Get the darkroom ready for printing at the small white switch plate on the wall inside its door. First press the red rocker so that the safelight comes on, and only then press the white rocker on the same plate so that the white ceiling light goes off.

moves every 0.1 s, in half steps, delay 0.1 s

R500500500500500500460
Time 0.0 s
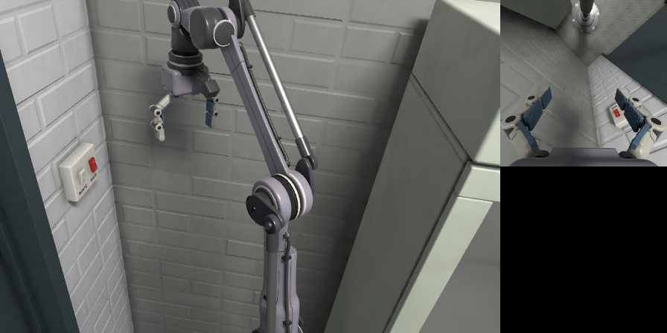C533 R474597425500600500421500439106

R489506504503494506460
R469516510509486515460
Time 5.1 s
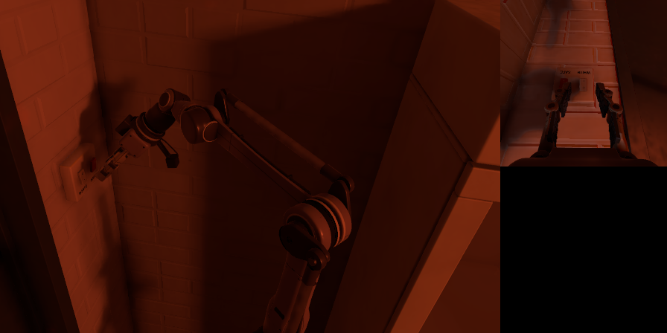C533 R432622427435576508487500401053

R534454495499500486529
R516474499498500492500
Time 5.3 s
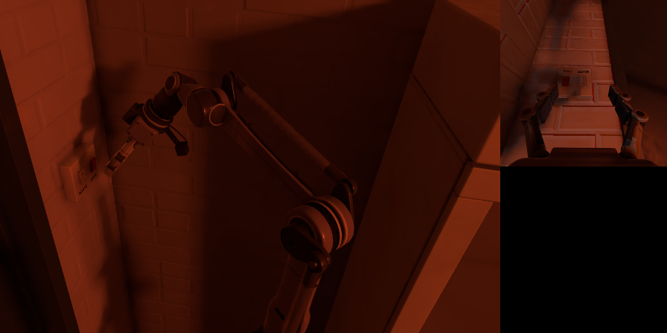C533 R437616426440580508487500401094

hold
R500500500
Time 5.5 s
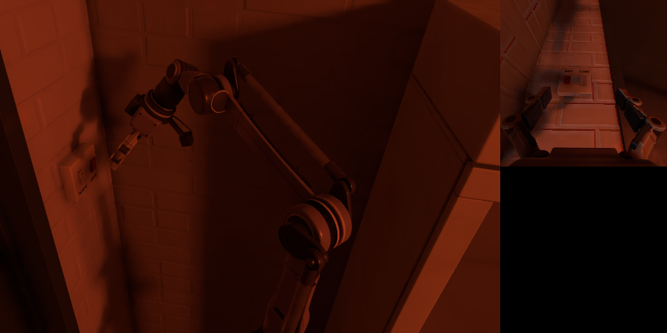C533 R439612426443582507487500401106

hold
hold
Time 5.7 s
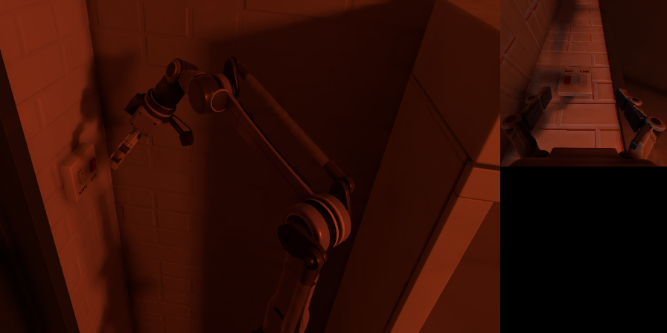C533 R439612426443582507487500401106

hold
hold
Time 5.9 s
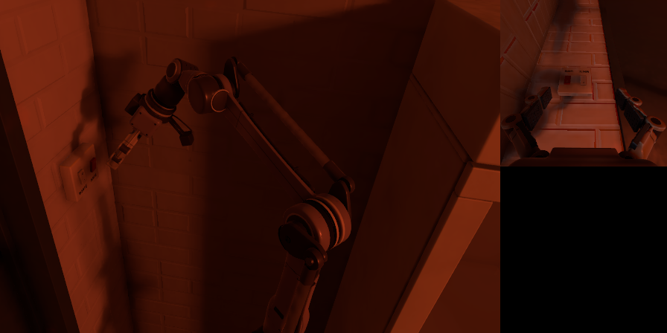C533 R439612426443582507487500401106

hold
hold
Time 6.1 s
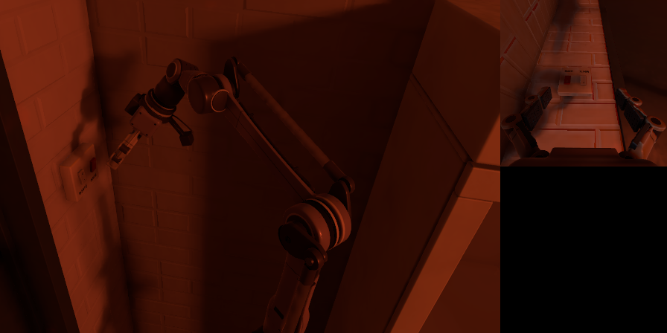C533 R439612426443582507487500401106

hold
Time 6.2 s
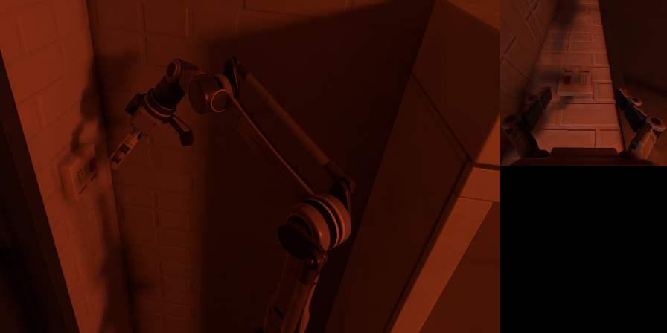C533 R439612426443582507487500401106

hold
hold
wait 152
done
